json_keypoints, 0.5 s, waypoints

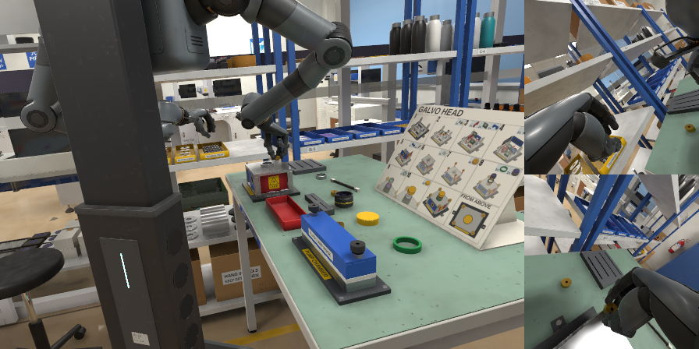R 460 -196 107, 0 1 -100, 85 -53 0, 15, tips 16 32 123, 25 61 124, 6 65 125, -13 41 58. L 437 57 207, 56 -12 -82, -81 14 -57, 12, tips 16 -32 123, 25 -61 124, 6 -61 125, -13 -40 67. Base. Camera -688 -522 377, 91 31 -28, 30 -95 -8
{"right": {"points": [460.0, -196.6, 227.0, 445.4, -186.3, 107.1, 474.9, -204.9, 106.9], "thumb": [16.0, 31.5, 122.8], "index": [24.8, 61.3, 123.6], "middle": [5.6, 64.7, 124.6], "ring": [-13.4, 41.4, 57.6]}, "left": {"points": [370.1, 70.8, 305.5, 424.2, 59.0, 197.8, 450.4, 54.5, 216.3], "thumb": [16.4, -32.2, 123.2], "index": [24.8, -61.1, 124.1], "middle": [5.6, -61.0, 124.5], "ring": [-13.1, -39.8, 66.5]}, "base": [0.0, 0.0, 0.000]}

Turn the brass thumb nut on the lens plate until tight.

{"right": {"points": [458.9, -200.3, 227.1, 452.0, -191.8, 107.2, 464.2, -207.8, 107.0], "thumb": [21.5, 55.2, 113.4], "index": [23.8, 52.7, 120.6], "middle": [5.6, 49.1, 117.7], "ring": [-13.4, 42.4, 56.6]}, "left": {"points": [369.2, 69.5, 305.9, 423.4, 57.9, 198.2, 449.6, 53.4, 216.7], "thumb": [16.4, -32.3, 123.2], "index": [24.6, -61.2, 124.1], "middle": [5.6, -61.1, 124.5], "ring": [-13.2, -39.8, 66.6]}, "base": [0.0, 0.0, -0.001]}
